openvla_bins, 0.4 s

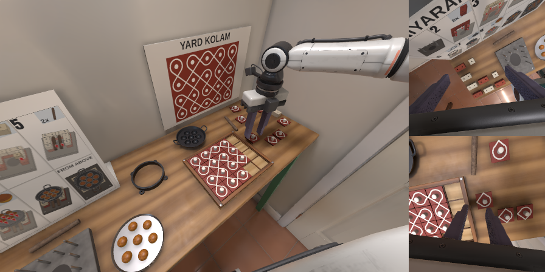R 180 -12 568, 0 71 70, 95 -22 22, 40. L -470 151 149, 0 71 71, 96 -19 19, 128. Base. Head -16 45. Camera 450, 0 -71 -71

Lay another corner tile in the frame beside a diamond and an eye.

136 132 153 128 129 130 81 128 128 128 128 128 128 255 128 128 128 128 128
